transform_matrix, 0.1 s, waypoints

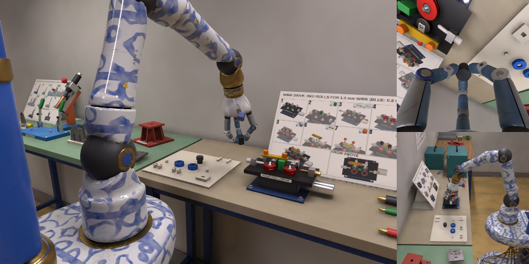R 508 -103 136, 28 -4 -96, -6 100 -6, 20, tips 0 -17 146, 16 10 146, -16 10 146. Base. Camera -300 -450 389, 82 52 -26, 53 -85 -2
matrix: -0.958 -0.058 0.282 0.508 -0.073 0.996 -0.041 -0.103 -0.278 -0.060 -0.959 0.136; gripper: 0.020; thumb: 0.000 -0.017 0.146; index: 0.016 0.010 0.146; middle: -0.016 0.010 0.146
base: 0.000 0.000 0.000

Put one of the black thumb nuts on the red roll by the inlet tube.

matrix: -0.723 -0.691 0.034 0.486 -0.691 0.723 0.001 -0.196 -0.025 -0.023 -0.999 0.127; gripper: 0.006; thumb: 0.000 -0.006 0.140; index: 0.002 0.001 0.138; middle: -0.001 0.001 0.138
